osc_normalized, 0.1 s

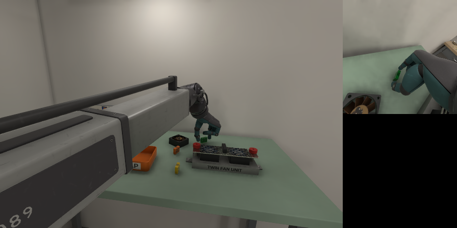R 868 -183 867, 13 12 -98, 68 -73 0, 21, tips 15 19 122, 15 75 123, 6 36 87, -9 31 79, -18 33 70. Base. Camera 172 -242 1157, 92 27 -27, 29 -96 2

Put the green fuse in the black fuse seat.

[0.000, 0.000, 0.000, 0.000, 0.000, 0.000, 0.78, 0.000, 0.007, 0.000, 0.000, -0.008, 0.000, 0.000, 0.000, 0.000, 0.000, 0.000, 0.000, 0.000, 0.000, 0.000, 0.000, 0.000, 0.000]
